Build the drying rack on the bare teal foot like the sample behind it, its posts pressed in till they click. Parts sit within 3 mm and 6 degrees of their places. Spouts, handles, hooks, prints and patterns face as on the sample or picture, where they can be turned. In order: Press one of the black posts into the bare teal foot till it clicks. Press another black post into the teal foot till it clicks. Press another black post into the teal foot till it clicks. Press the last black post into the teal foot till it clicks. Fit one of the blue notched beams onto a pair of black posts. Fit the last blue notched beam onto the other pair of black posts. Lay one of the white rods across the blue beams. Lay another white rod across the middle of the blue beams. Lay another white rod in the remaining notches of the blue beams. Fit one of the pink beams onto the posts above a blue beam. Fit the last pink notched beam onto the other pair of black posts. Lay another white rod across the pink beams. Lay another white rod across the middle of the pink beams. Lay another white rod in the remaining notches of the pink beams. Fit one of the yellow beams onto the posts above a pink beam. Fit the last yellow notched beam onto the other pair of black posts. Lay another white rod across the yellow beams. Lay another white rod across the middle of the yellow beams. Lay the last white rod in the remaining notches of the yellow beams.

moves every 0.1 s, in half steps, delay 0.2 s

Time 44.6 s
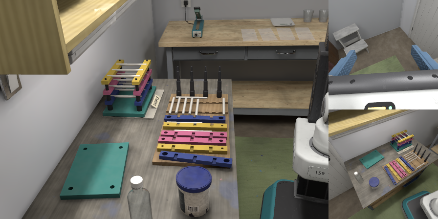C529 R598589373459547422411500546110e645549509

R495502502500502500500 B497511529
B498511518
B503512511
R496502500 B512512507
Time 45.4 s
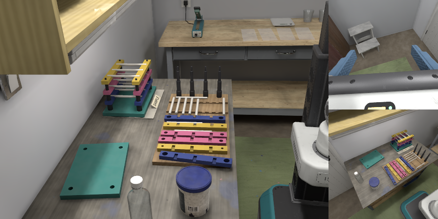C529 R613589359467547418407500537110e645549499

B550507482
B551506482
B551506482
B549505482
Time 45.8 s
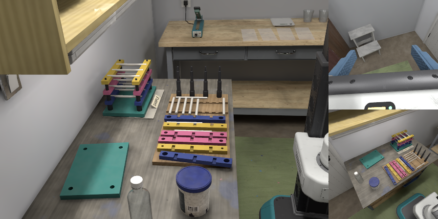C529 R610589338467547418407500537110e641549479

B545504482
B538504482
B529504482
B520503482
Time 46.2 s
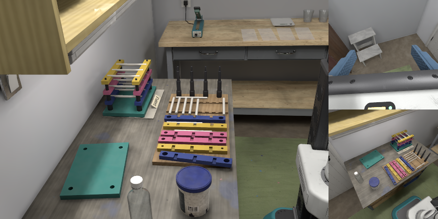C529 R606589320467547418407500537110e638549460

B510503482
B503503481
B500503481
R498502499 B501502477
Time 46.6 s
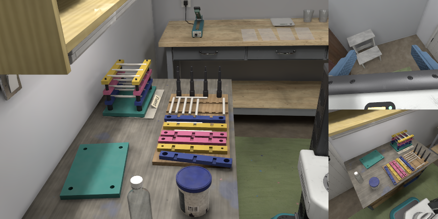C529 R602589315466547419408500539110e637549455

R498504499 B502502469
B504502459
B505502450
R498502499 B505502440
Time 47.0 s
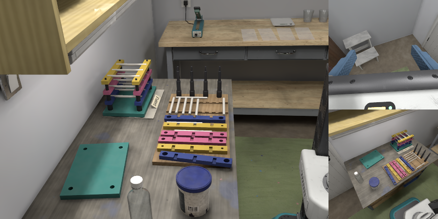C529 R594589317462547420410500543110e636549454

B506501430
R497502501 B507501420
B508500411
B508500403
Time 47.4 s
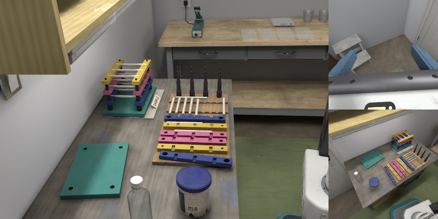C529 R576589321453547426416500554110e634549452

R499500502500502500500 B509499395
B510498389
B511497383
R497504501 B511497379
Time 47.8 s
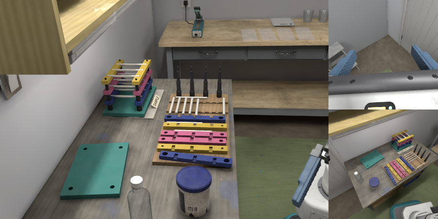C529 R548589333439547437428500569110e630549451

B510497376
B511494376
R493504501 B512493376
B510494378
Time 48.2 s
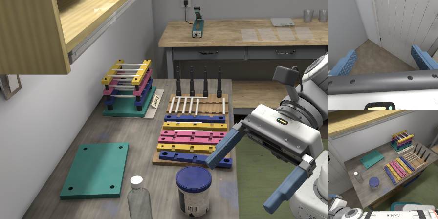C529 R515589356425547454448500585110e624549449

B513490386
B511491392
B508492394
B510487404
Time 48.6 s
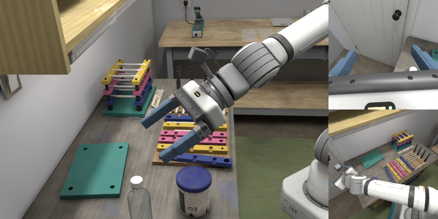C529 R487589390415547477474500597110e618549448

R492508503 B508489407
B508488409
B509484420
B505488426
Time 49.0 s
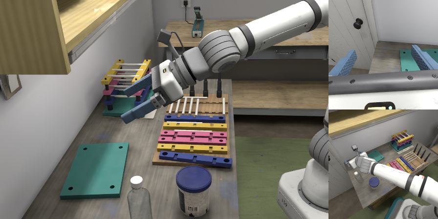C529 R471588426412547499499500600110e612549450

B505484431
R495506507 B503483437
B501484439
B502481448
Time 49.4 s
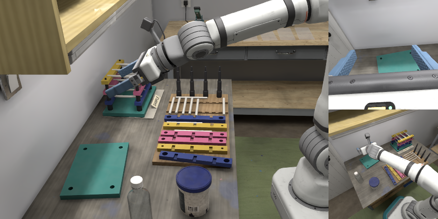C529 R464589453413547515517500599110e608549451

R495506502 B501481455
R501500494500498500500 B500481461
B500480468
R499504502 B499480475
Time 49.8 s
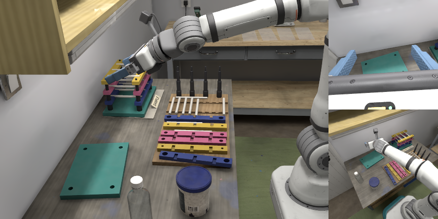C529 R463589470415547524528500596110e605549453

B498480483
R501502498 B501479489
B511479491
B522479499
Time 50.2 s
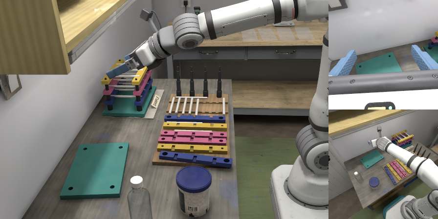C529 R463589477416547528532500595110e605549453

B528481512
B523482517
R503500499
hold
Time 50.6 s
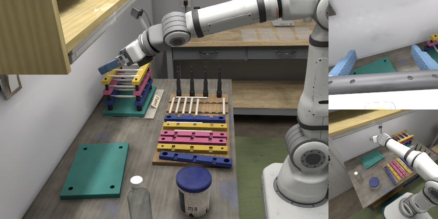C529 R454589484417547531535500594110e595549456

hold
hold
hold
hold
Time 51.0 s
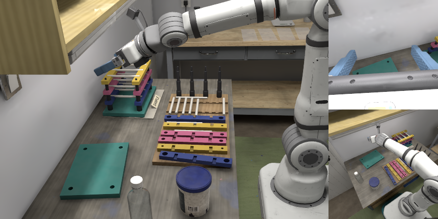C529 R453589481417547529532500595110e595549456

hold
hold
R508506508500500500460 B500500500
R517512516500500500460
R534520532499500497460
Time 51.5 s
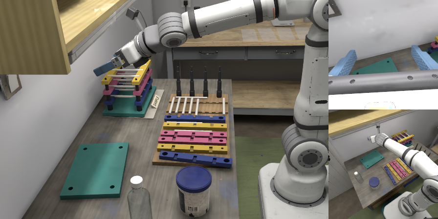C529 R454589481417547528532500595110e596549456

R548530545498502495460
R563540561496504489460
R572546569495504482460
R577548573493506477462
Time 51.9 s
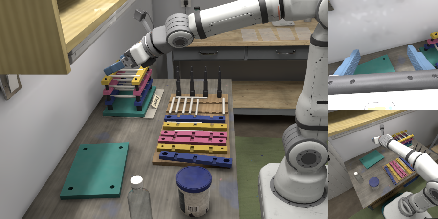C529 R462594488418550529533500594086e602549454

R577550573492508474500
R579550574490508474500
R579550574490508474500
R580548572490508474500
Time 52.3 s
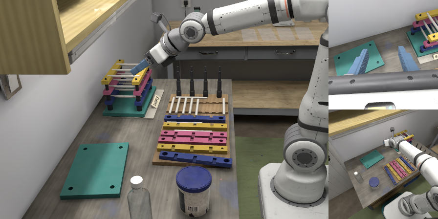C529 R477603503428563529537500593050e605550451

R580550572490508474500
R581550575488508473500
R579550574488508473500
R579548574489508475500
